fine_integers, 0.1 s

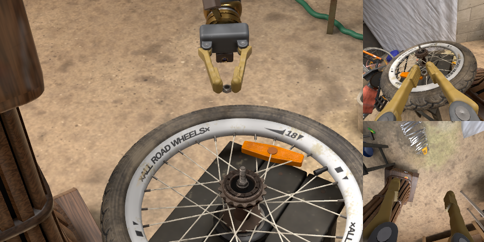R 475 -239 823, 0 0 -100, 0 -100 0, 100. L 151 455 658, 86 -49 -18, -49 -87 0, 13. Camera 826 40 1318, -66 32 -69, 48 87 -6
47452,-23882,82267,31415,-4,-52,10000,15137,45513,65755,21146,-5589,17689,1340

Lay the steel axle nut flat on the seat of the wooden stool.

47471,-23901,82284,31416,-3,-20,10000,10723,47466,63604,21973,-4205,18436,0
